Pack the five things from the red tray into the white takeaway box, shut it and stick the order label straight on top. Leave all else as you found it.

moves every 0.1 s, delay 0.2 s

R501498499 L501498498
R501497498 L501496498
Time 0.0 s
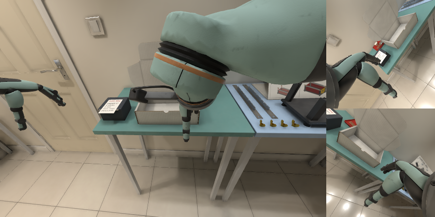C535 R511557305500600500533500594081t513490603i518589604m503590605e572503252 L417548312500600500467500405081t513510603i518411604m503410605e367550252 E520521

R500493497e498494498 L500493498e500493498
R500488497501500500500e496487495 L500488497501500500500e499487496
R500483497e495482494 L500483496e498482495
R500480497e495479494 L500480496e498477495
R500477498e494476493 L500477498e498471494
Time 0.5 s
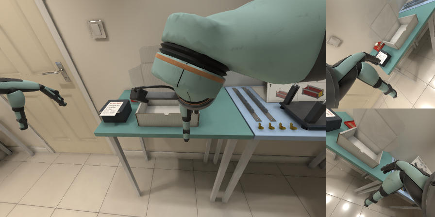C534 R512558307500600500533500594081t513490603i518589604m503590605e572503252 L418548315500600500467500406081t513510603i518411604m503410605e367550253 E520521

R501475499e494475492 L501475499e499469494
R502473499e495476491 L501472499e500469496
R501477499e496479493 L501476499e499474496
R501479499e495480495 L501479498e499476496
R501478499e495479495 L501478498501500500500e499475495
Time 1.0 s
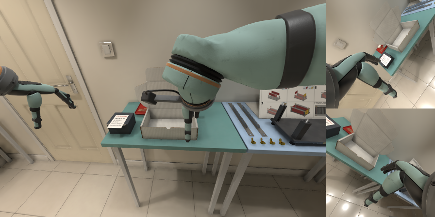C530 R515560315500600500533500594081t513490603i518589604m503590605e572505256 L421551324500600500467500406081t513510603i518411604m503410605e370549260 E520521

R500478498e495479495 L501477498e499474495
R501480498e496481496 L501479498e499475496
R501480499e496481496 L501479499e499475496
R501480499e495481496 L501479499e499475496
R501481499e496481496 L501480499e499476496
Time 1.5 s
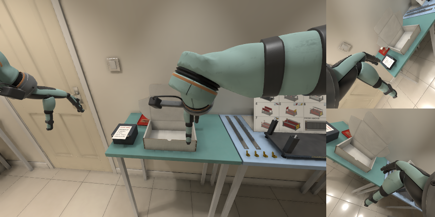C528 R518562322500600500534500594081t513490603i518589604m503590605e573508260 L424553331500600501466501406081t513510603i518411604m503410605e372551265 E520521

R501480499e496481496 L501479499e500476497
R501479499e496481497 L501479499500500500500e500476497
R501479499e496481497 L501479498e500475497
R501479499e496481497 L501479498e500475496
R501481499e496482498 L501480499e500477497
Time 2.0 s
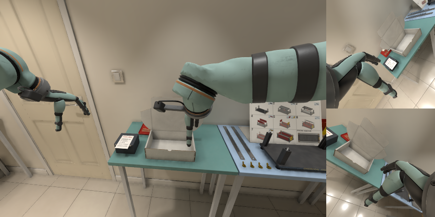C525 R520565329500600500534500594081t513490603i518589604m503590605e573509263 L426555337500600500466500406081t513510603i518411604m503410605e374548269 E520521

R501480499e496481498 L500480499e500477497
R501479499e496480497 L501479499e500475497
R501479498e496481498 L501479499e500476498
R501480498e497481498 L501479499500500500500e500477498
R501480499e496481498 L501479499e500476498
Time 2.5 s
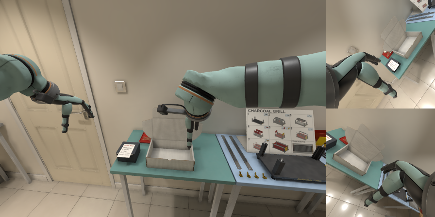C523 R522566334500600500534500594081t513490603i518589604m503590605e574510266 L428557343500600500466500406081t513510603i518411604m503410605e376547272 E520521

R501481499e496482499 L501480498e500478498
R501481499e497482499 L501481498e500479498
R501479499e497481499 L501479499500500500500e500478499
R501480499e497480499 L501479499e500478499
R501482499e497480500 L501481499e500479499
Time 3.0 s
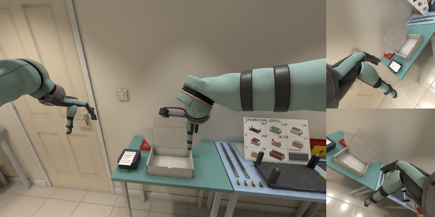C522 R524568337500600500534500594081t513490603i518589604m503590605e573511268 L430558346500600500466500406081t513510603i518411604m503410605e377546275 E520521

R501485498e497481501 L501484499e499481499
R501488498e498486501 L501488498e499486499
R501492499e498492500 L501493498e500493500
R501497499 Le500499500
hold
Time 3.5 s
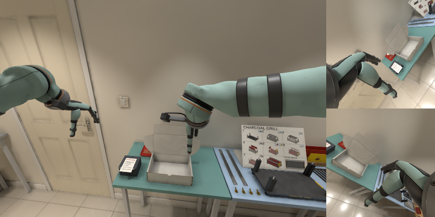C521 R524571339500600500534500594081t513490603i518589604m503590605e573512269 L430562348500600500466500406081t513510603i518411604m503410605e377547276 E520521

hold
hold
hold
hold
R499500497499501502500
R495505496497502507500
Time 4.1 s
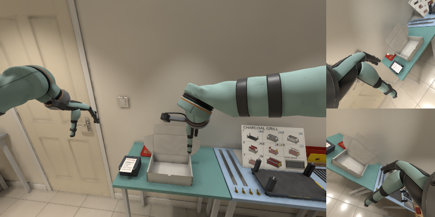C521 R524571339500600500534500594081t513490603i518589604m503590605e573512269 L430561348500600500466500406081t513510603i518411604m503410605e377547276 E520521

R489510494496504514500e506509506
R484515491494506520500e510513507 L501497499
R478517488491509526500e514520509
R473517485487513532500e517526511
R471514483483518538500e521531511
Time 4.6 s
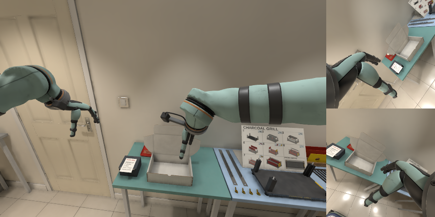C521 R517577336475597493539517590081t513490603i518589604m503590605e576516271 L430561348500600500466500406081t513510603i518411604m503410605e378547276 E520521

R469508482479522543500e525537510
R470501483474526546500e527542508
R476491485467530549500e528547505
R484482490460533551500e529551501
R495476497454534553500e530557496
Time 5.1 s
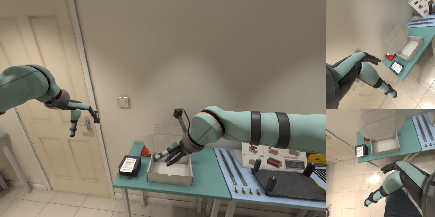C521 R497579327407535492528585545081t513490603i518589604m503590605e592539277 L430561348500600500466500406081t513510603i518411604m503410605e377547276 E520521

R510472504447534554500
R526473511441533555500
R541478516438531556500
R556487519436527558500
R567497519435524561500e521563463
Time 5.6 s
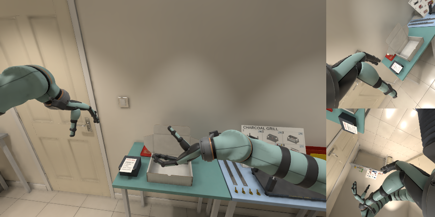C521 R502565333423468554444576466081t513490603i518589604m503590605e605563272 L430561348500600500466500406081t513510603i518411604m503410605e377547276 E520521

R576508516437521562500e517560458
R580519511441518564500
R582528504446517565500
R581535496451516564500e508540447
R577540488457516563500e505533446
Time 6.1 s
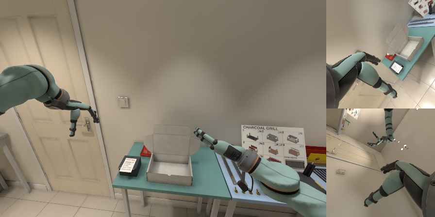C521 R543571343476514596424436490081t513490603i518589604m503590605e616592251 L430561348500600500466500406081t513510603i518411604m503410605e377547276 E520521

R571541481463517560500e502527447
R565541476468518556500e500521449
R557540472472519552500e498516452
R549538470477519547500e497512456
R542534469481518540500e496508461
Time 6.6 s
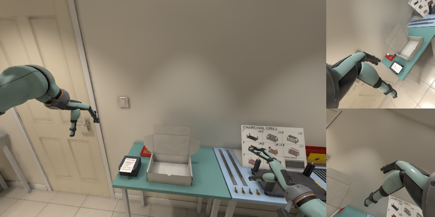C521 R585597332461549578538432562081t513490603i518589604m503590605e619610217 L430561348500600500466500406081t513510603i518411604m503410605e377547276 E520521

R535529471485517534500e496505466
R527523473488515528500e497502472
R521519477490513522500e497500478
R515514482493510516500e498499484
R510508488495506510500e498499490
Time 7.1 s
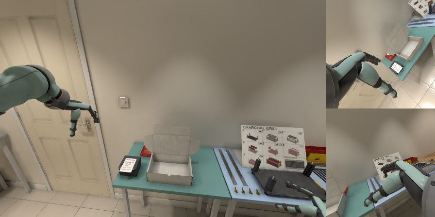C521 R601611318454544577581484557081t513490603i518589604m503590605e618611202 L430561348500600500466500406081t513510603i518411604m503410605e377547276 E520521

R505503494497503504500e499501496
Re500500499
hold
hold
hold
hold
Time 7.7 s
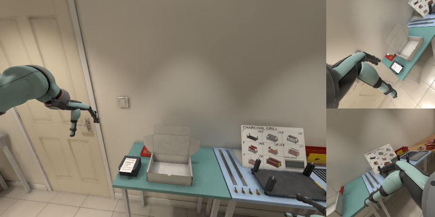C521 R605615314455543578586498550081t513490603i518589604m503590605e617611197 L430561348500600500466500406081t513510603i518411604m503410605e377547276 E520521

R500498498
R500497498
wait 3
L500500499
L497506499499503501500
L493518500498508502500
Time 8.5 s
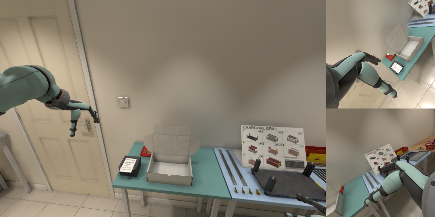C521 R605615314455543578586498550081t513490603i518589604m503590605e617611196 L430561349500600500466500406081t513510603i518411604m503410605e377547276 E520521

L488533501497513502500
L482546499496517502500e491525490
L478557496497520502500e490530485
L475564492499522501500e490532480
L473568486501523500500e491533475
